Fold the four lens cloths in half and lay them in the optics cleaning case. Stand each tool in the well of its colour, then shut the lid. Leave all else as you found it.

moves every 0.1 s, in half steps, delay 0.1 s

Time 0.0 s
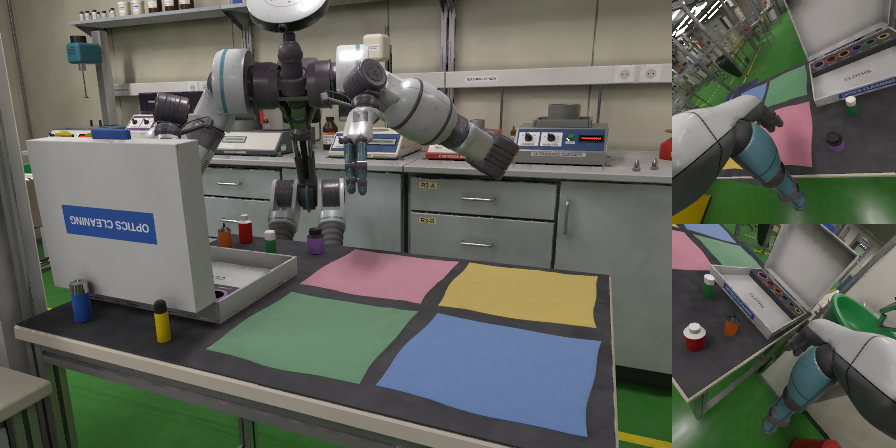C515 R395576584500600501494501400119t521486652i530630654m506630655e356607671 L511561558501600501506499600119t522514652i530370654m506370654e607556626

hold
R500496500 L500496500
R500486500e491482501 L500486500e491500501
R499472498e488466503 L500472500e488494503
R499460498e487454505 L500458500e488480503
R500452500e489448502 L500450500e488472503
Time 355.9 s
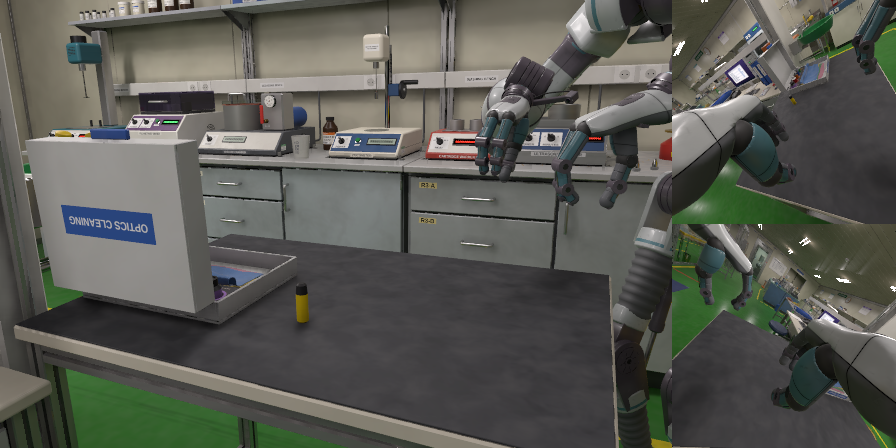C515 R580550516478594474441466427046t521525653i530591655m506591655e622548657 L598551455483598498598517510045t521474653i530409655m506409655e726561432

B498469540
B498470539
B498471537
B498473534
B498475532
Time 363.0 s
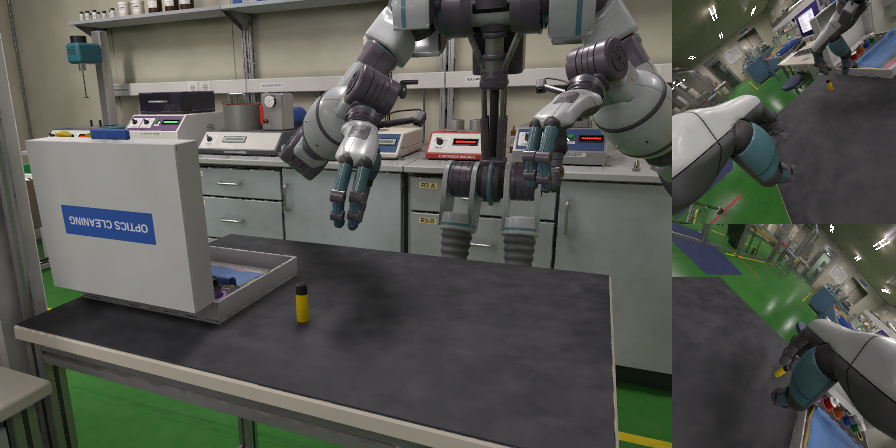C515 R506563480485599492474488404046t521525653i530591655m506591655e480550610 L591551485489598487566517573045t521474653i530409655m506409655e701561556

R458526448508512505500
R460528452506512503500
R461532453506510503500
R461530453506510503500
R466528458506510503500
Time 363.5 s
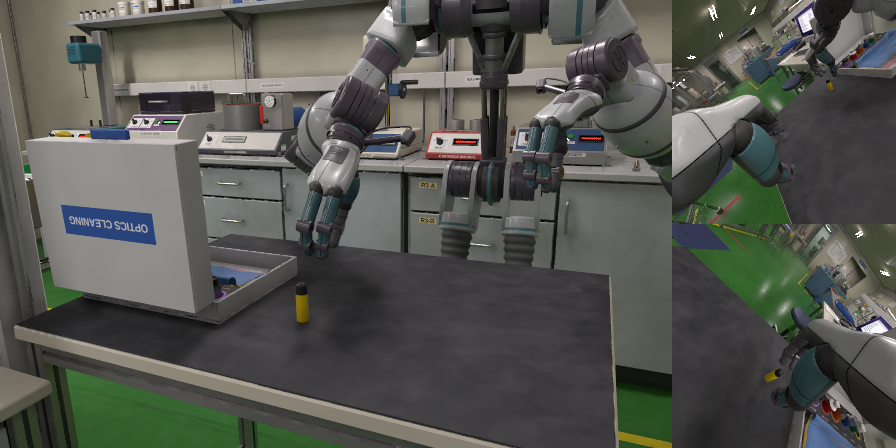C515 R493572465482598503463496407046t521525653i530591655m506591655e484547596 L591551485489598487566517573045t521474653i530409655m506409655e701561556

R470526464505508501500e507486465
R479520476503506501500
R485512483501504502500
R493508492
hold
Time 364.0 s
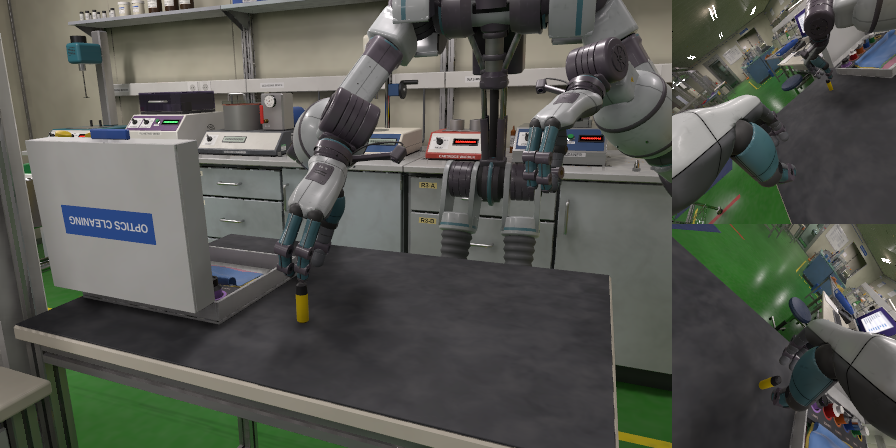C515 R487577458481598509457500410046t521525653i530591655m506591655e486544588 L591551485489598487566517573045t521474653i530409655m506409655e701561556

R500498500500500500500
hold
hold
R500506500
R497512499t500501500
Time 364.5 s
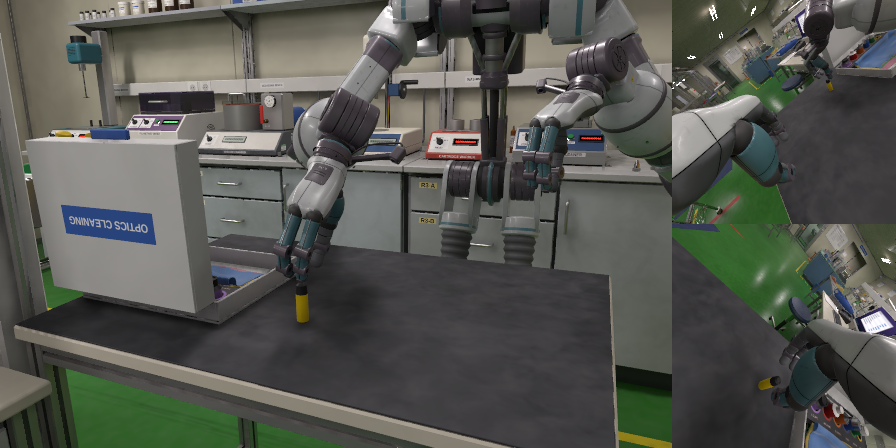C515 R486577457481598509457500410046t521525653i530591655m506591655e486544587 L591551485489598487566517573045t521474653i530409655m506409655e702561556

R497520499i500499500m500499500
R495526499t500502500i500498500
R496528500t500503500m500499500
R496526500t500501500m500499500
R497524499t500502500i500499500
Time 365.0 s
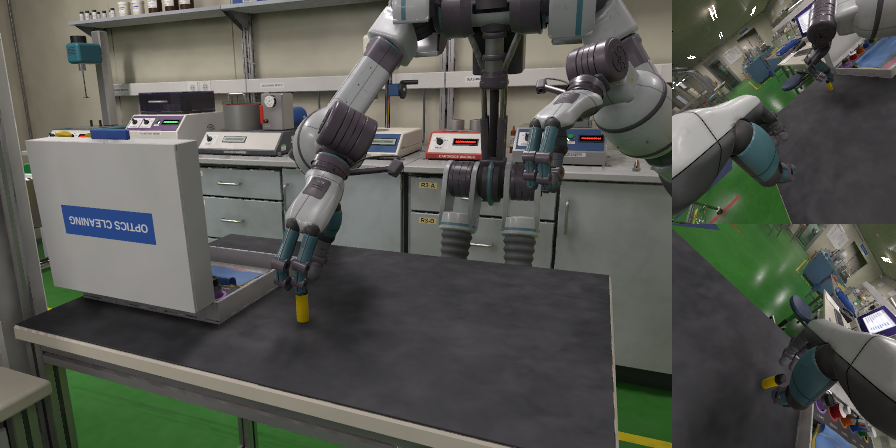C515 R485583457481598509457500410042t522527653i530589655m506590655e487545588 L591551485489598487566517573045t521474653i530409655m506409655e702561556

R497522502t500505499i500496499m500498499
R497520502t500503500i500497500m500497500
R496520500i500499500m500499500
R498516501t500504499i500498500m500498500
R498510501t500502500i500498500m500498500
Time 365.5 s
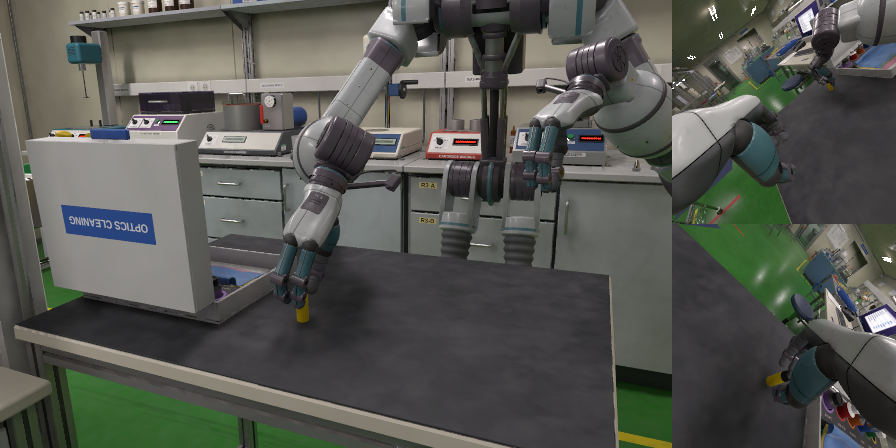C515 R484589457481598509457500410036t522530653i530586654m506587654e488547589 L591551485489598487566517573045t521474653i530409655m506409655e702561556

Rt500501500i499500500m500499500
R500502500t500503500i500498500m500499500
Rt500501500m500498500
Rt500503500i500496500m500495500
Rt499503500i500496500
Ri500496500m500495500
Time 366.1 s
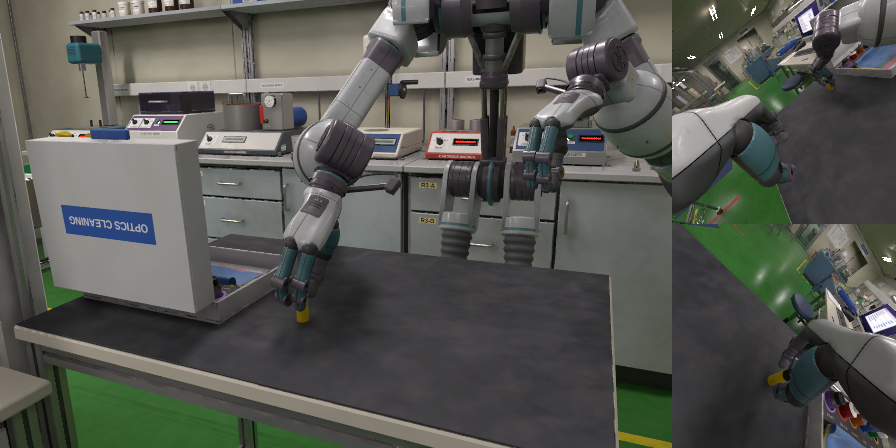C515 R484590457481598509457500410029t522534653i530583654m506584654e489547590 L591551485489598487566517573045t521474653i530409655m506409655e702561556

Rt500503500i500496500m500495500
Rt500503500i500496500m500495500
Rt500503500i500496500m500495500
Rt500503500i500496500m500495500
Rt500503500i500496500m500495500
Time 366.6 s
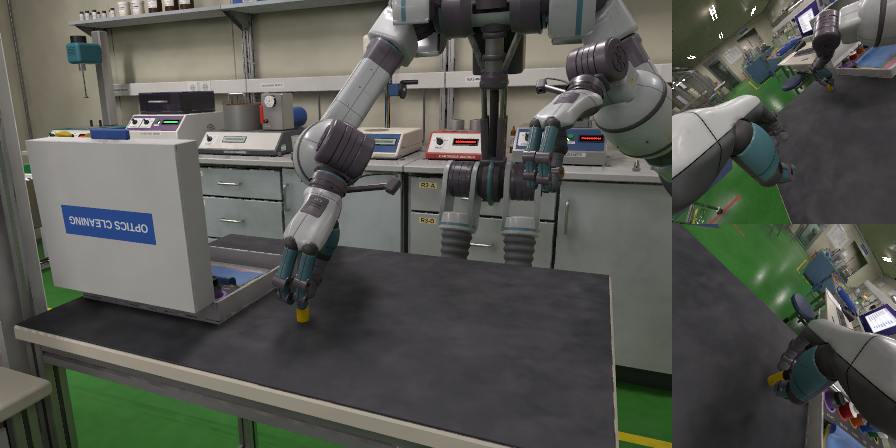C515 R484590457481598509457500410017t521539653i530576654m506576654e489547590 L591551485489598487566517573045t521474653i530409655m506409655e702561556

Rt500499500i500501500m500495500
Ri500501500m500495500
Rt500504499i500498499m500500499
Rt500507498i500495499
Rt500505499i500497499
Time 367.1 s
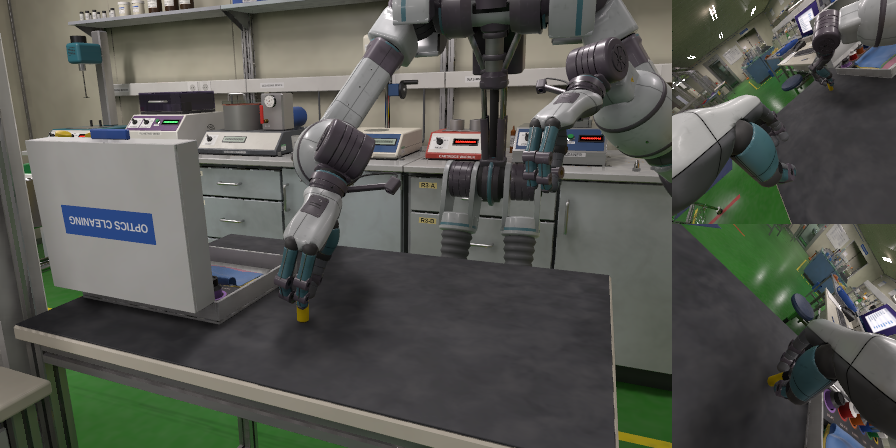C515 R484590457481598509457500410014t522538653i530575654m506570655e489547590 L591551485489598487566517573045t521474653i530409655m506409655e702561556

Ri500498500
Rm500498500
Rt501504499i500497499
hold
Rt500505499i500496499
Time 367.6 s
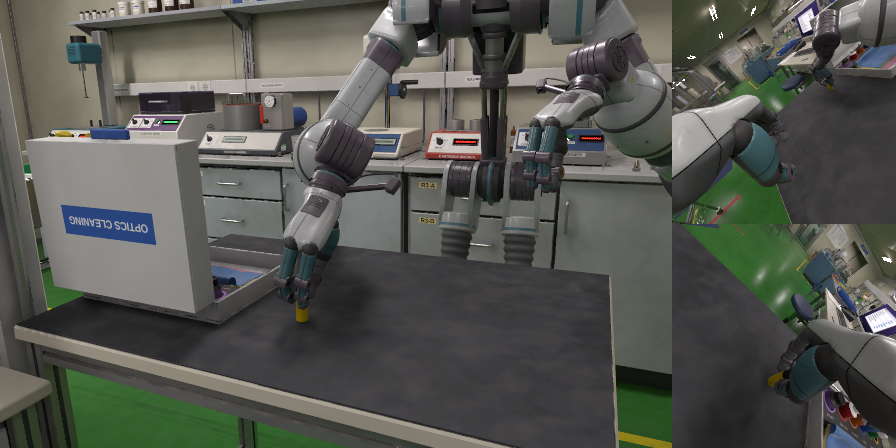C515 R484590457481598509457500410013t521540653i530574655m506572654e489547590 L591551485489598487566517573045t521474653i530409655m506409655e702561556

R500498500
R500488500
R500474500
R500460500m500498499
R499454503t501505499e485484495
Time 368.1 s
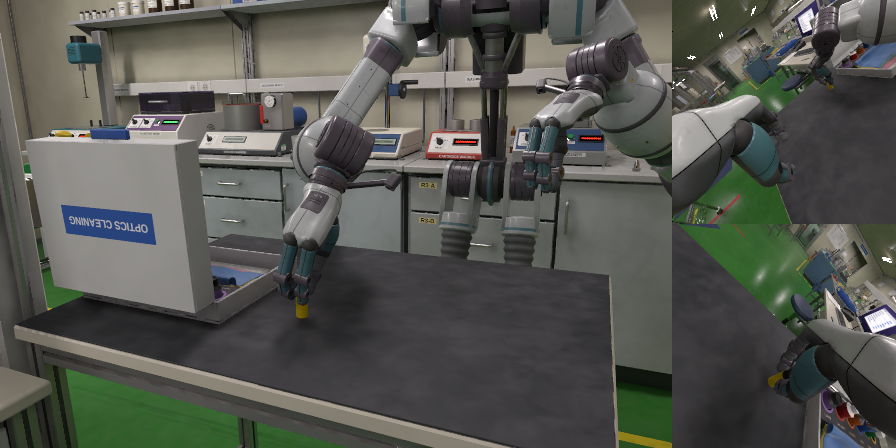C515 R484588457481598509457500410012t521541653i530574655m506572655e488547589 L591551485489598487566517573045t521474653i530409655m506409655e702561556

R495452508
R489456516499500498500
R479462527t500506499
R469462534496500498500i500495499
R461466537
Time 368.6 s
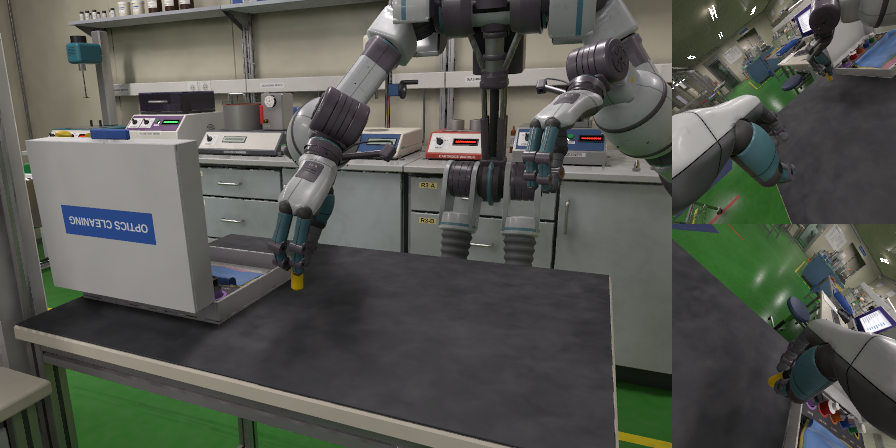C515 R482576461482598508457499410012t522541653i530574655m505572654e483544591 L591551485489598487566517573045t521474653i530409655m506409655e702561556

R457478537t501507498m501497499
R449488535
R441496535
R429500537e462486546
R419500541
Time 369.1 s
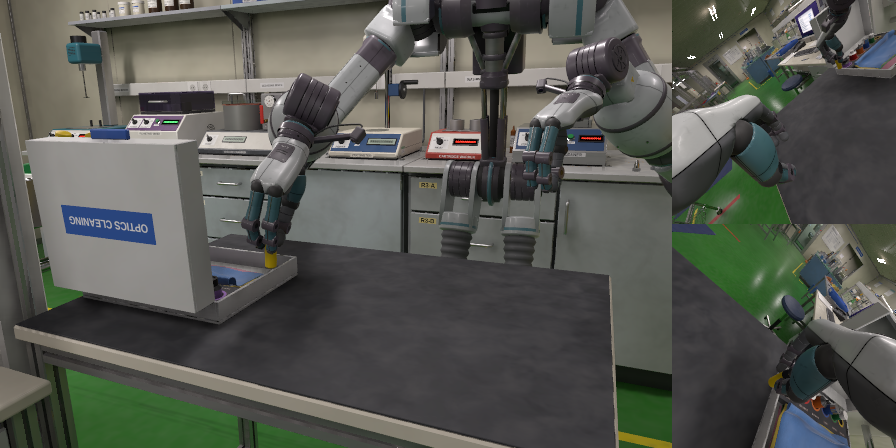C515 R470570470482598506457498410011t522541653i530573655m506572655e475542602 L591551485488598487566517573045t521474653i530409655m506409655e702561556

R412498543
R408498545499500498500
R406500546
R406502546
R410500544
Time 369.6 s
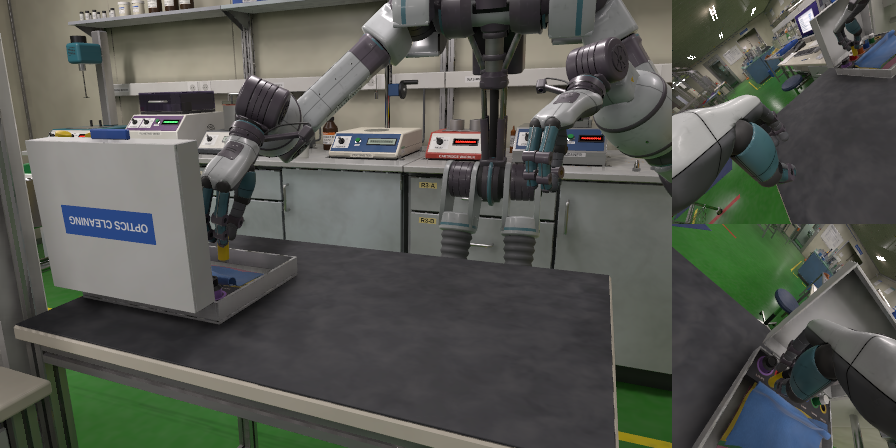C515 R449570481483598506457498410011t522541653i530573655m506572655e466538615 L591551485488598487566517573045t521474653i530409655m506409655e702561556

R417500540e471474541
R417502533
R417502528
R414508523
R411508518
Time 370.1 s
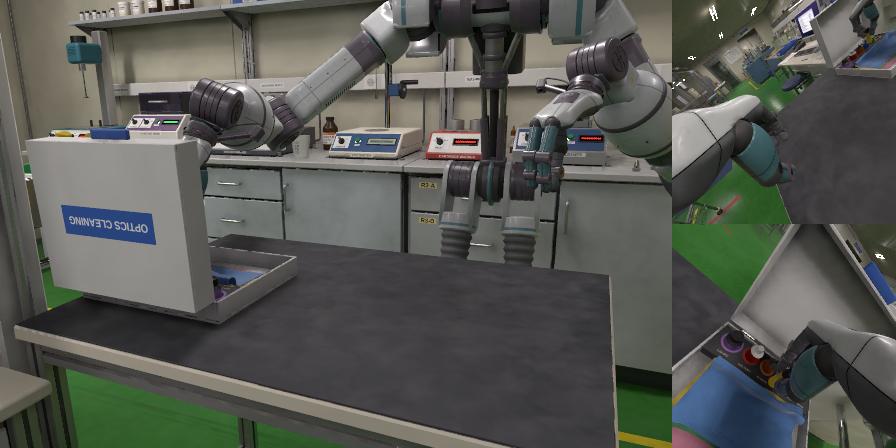C515 R423570492483598506457498410011t522541653i530573655m506572655e459531625 L591551485488598487566517573045t521474653i530409655m506409655e702561556

R415508513
R426510509
R445508505
R463504504
R482502501
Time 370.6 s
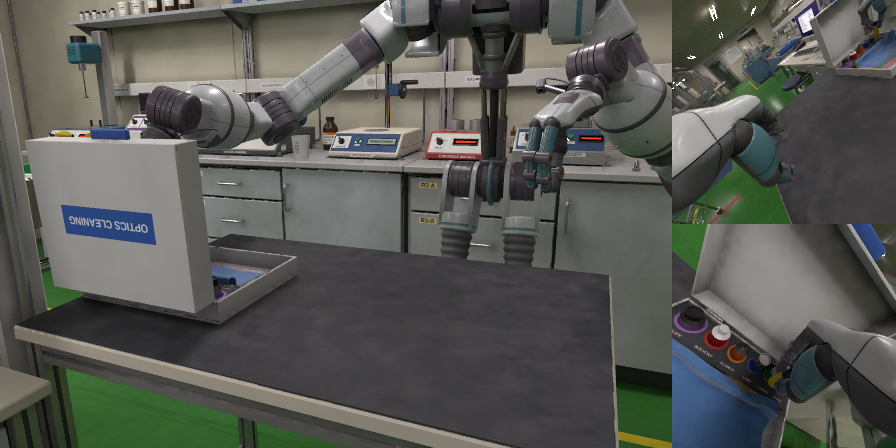C515 R402573495484598506457498410011t522541653i530573655m506572655e456527624 L591551485489598487566517573045t521474653i530409655m506409655e702561556

R494500501
hold
hold
R490502503
R478502506
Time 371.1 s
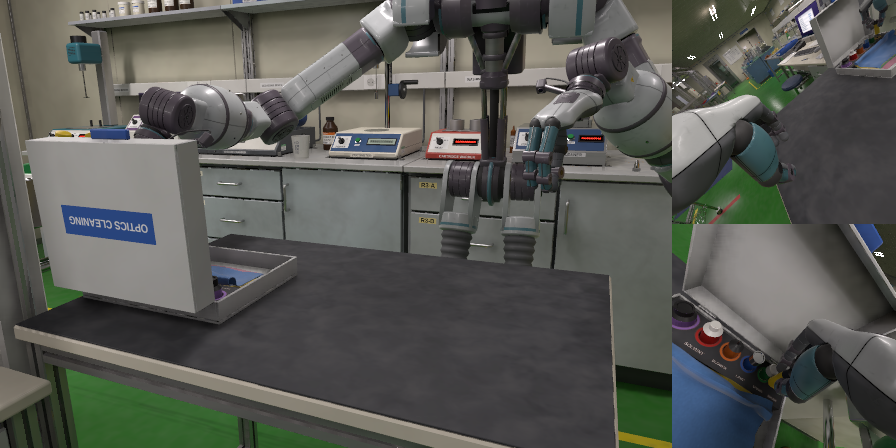C515 R400573496483598506457498410011t522541653i530573655m506572655e455527624 L591551485489598487566517573045t521474653i530409655m506409655e702561556

R468502505
R465502504
R468504498499498498500
R472506491498498497500
R477512488498500497500
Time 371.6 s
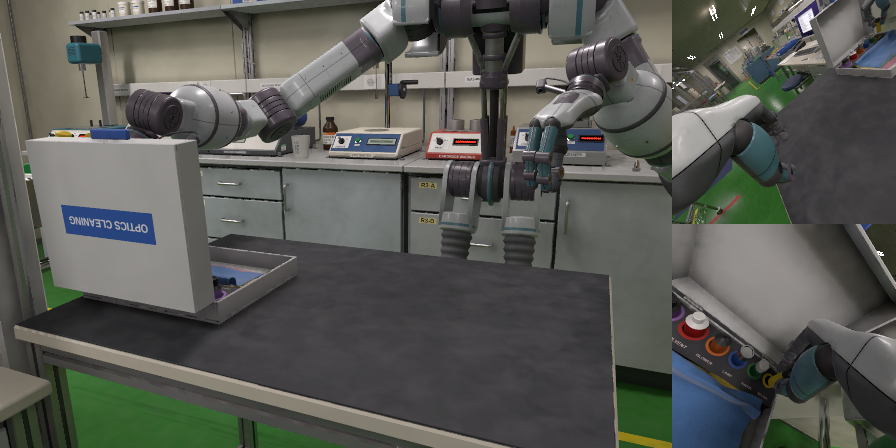C515 R392574497484598506458498409011t522541653i530573655m506572655e455525622 L591551485489598487566517573045t521474653i530409655m506409655e702561556

R484514489497500495500
R492514491t500506499i499495498m500498499
R495516496
R499520498
R499518498
